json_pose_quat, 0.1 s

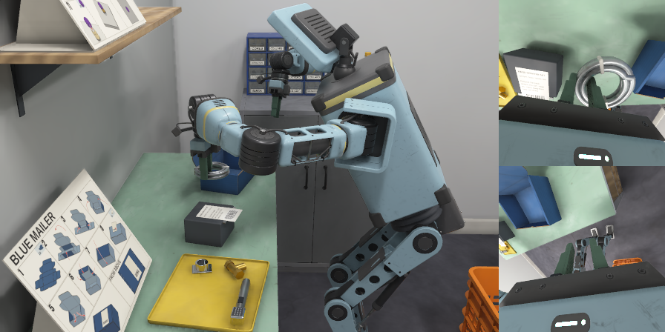R 388 -267 179, 4 41 -91, -9 -91 -41, 30. L 505 273 139, 0 1 -100, -11 -99 -1, 22. Base. Camera 63 1674 751, 20 -91 -37, -98 -21 0
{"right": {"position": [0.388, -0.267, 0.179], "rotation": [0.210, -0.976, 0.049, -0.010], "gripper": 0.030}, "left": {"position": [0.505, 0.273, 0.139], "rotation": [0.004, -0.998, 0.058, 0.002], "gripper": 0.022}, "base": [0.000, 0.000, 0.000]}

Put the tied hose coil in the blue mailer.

{"right": {"position": [0.388, -0.267, 0.180], "rotation": [0.210, -0.976, 0.048, -0.010]}, "left": {"position": [0.510, 0.212, 0.140], "rotation": [0.001, -0.998, 0.058, 0.000], "gripper": 0.000}}
